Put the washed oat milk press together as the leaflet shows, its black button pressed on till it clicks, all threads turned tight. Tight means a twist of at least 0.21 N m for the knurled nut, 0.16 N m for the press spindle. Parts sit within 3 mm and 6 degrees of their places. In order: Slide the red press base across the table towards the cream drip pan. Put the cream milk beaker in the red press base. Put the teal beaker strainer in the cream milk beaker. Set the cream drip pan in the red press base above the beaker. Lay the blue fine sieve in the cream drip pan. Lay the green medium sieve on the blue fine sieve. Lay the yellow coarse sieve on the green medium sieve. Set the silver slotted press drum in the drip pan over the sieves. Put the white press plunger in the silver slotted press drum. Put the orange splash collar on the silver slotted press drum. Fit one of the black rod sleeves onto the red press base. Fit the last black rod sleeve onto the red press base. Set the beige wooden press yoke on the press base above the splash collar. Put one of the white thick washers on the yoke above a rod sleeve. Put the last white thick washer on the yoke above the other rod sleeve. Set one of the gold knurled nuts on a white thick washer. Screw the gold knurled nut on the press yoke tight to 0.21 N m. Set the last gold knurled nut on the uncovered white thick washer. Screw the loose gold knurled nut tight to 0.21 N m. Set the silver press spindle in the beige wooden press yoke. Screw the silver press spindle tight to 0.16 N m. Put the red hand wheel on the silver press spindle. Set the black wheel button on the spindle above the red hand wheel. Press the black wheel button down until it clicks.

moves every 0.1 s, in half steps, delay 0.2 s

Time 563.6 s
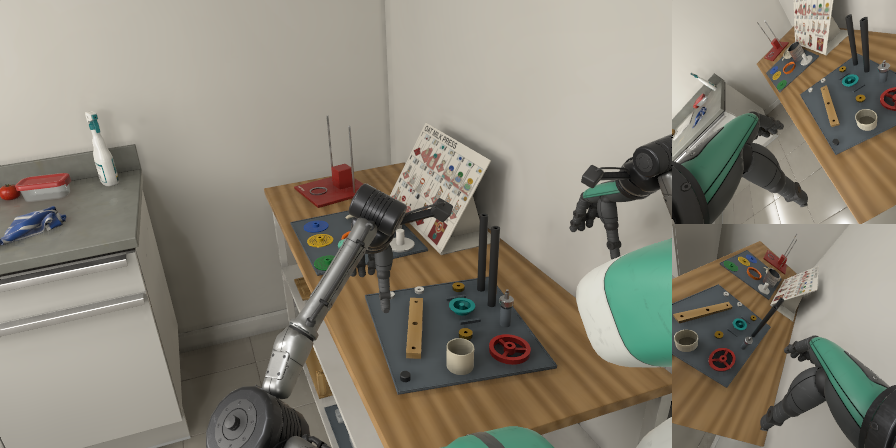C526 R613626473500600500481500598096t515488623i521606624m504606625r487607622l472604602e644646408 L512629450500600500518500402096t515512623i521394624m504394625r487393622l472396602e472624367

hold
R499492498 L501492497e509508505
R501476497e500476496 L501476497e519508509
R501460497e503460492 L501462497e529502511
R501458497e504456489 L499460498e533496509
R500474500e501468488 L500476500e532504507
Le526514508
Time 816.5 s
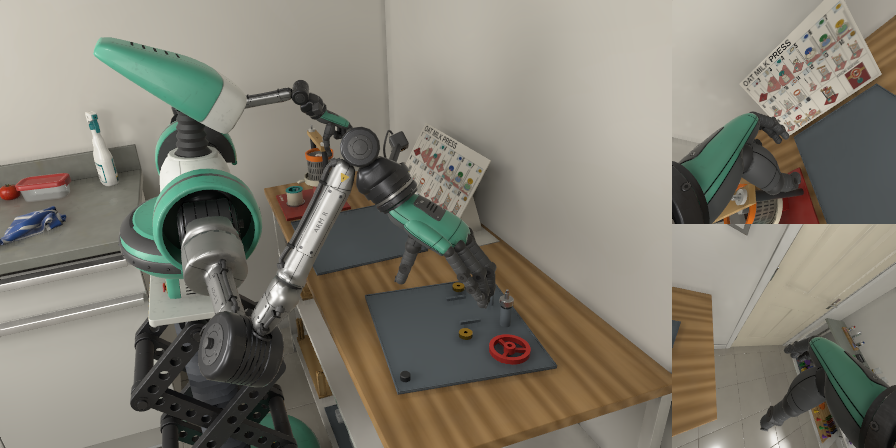C526 R533603411500600500592500460096t515488623i521606624m504606625r487607622l472604602e461621404 L498640657499600502405500468051t515486624i524421626m506420625r490459566l479461560e389599649

L550530402498494501500t500497500m500505500l500500501
L550532404497494499500t500498500m500505500l500500501
L550534404499494498500t500496500m500501500l501500500
L551534401500494500500t500499500m500501500e594562479
L552532403500494500500t500498500i500502500m500501500l500500499
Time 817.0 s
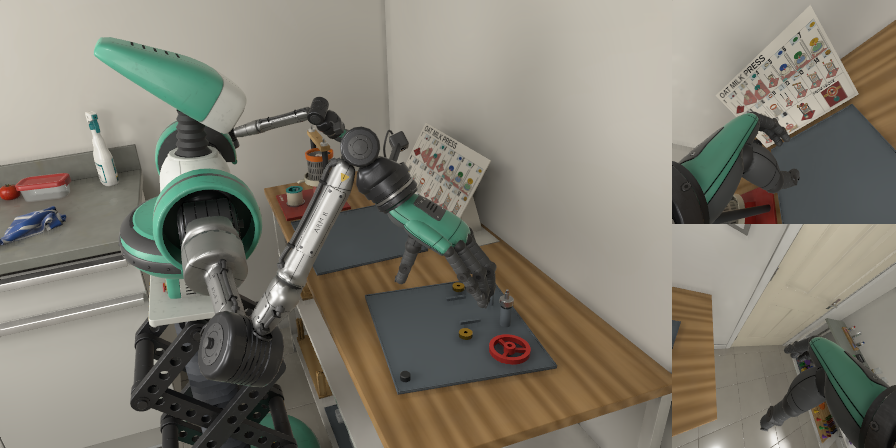C526 R533603411500600500592500460096t515488623i521606624m504606625r487607622l472604602e461621404 L510648632499600501407500463044t515483624i524425626m506424625r490460566l478461560e407617651

L555532404500494500500t500501500i500500499
L555534404500494500500
L556534406500494500500i500499500
L557536408499494498500l501500500
L557536410499494498500
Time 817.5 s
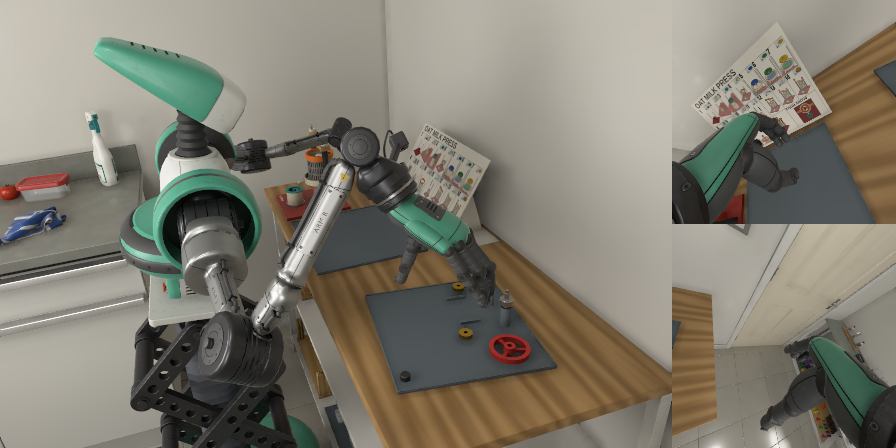C526 R533603411500600500592500460096t515488623i521606624m504606625r487607622l472604602e461621404 L524656606499600501409500458042t515482624i524425625m506425625r490460566l478461559e431632642

L559536409500494500500
L562536410500494500500e575514433
L564536413499494498500e568508429
L564538415499494498500e562506425
L565538417499494498500
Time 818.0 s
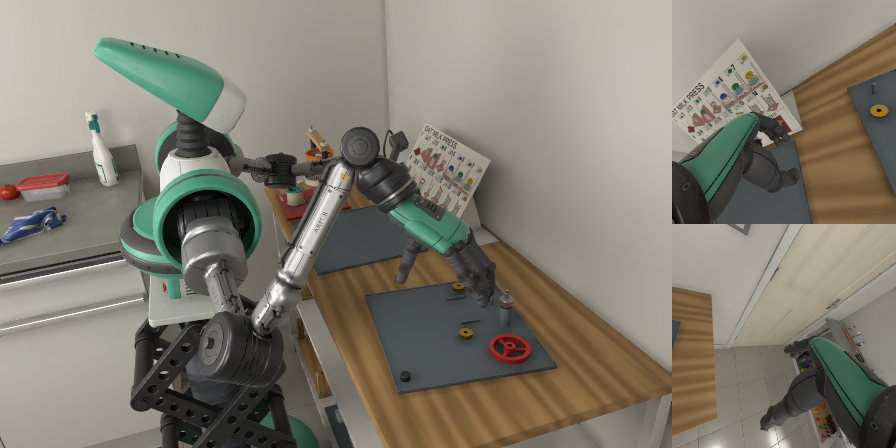C526 R533603411500600500592500460096t515488623i521606624m504606625r487607622l472604602e461621404 L540666583499600501412500453042t515482624i524425625m506425625r490460566l479461559e452639626

L565540417499494498500
L568540418499494498500
L566544419499494498500
L561548421499494498500
L552548427499494498500e532476408
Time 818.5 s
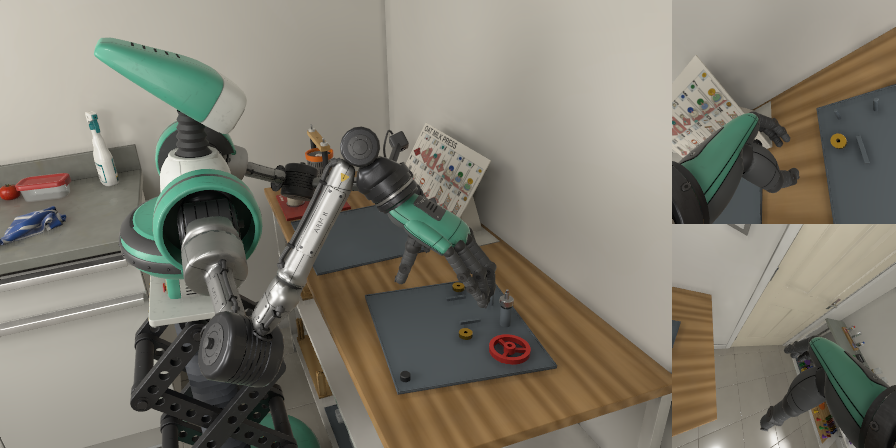C526 R533603411500600500592500460096t515488623i521606624m504606625r487607622l472604602e461621404 L557676561499600501414500448042t515482624i524425625m506425625r490460566l479461559e467640604

L536544450e523472436
L521536473e513480466
L509522491497498497500e505492487
hold
hold
